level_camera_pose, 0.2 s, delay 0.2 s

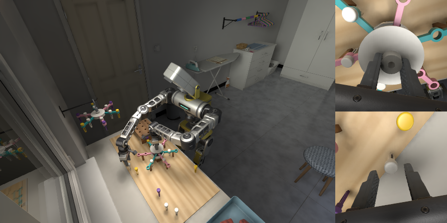R -350 998 752, 0 100 0, -8 0 -100, 42. L -139 960 856, 0 100 0, -9 0 100, 30. Base. Camera 1113, -3 59 81, 100 6 0
R413750438500600500492500400042 L465740464500600500491500600030 B500500500

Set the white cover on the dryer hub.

L465741464500600501490499600022
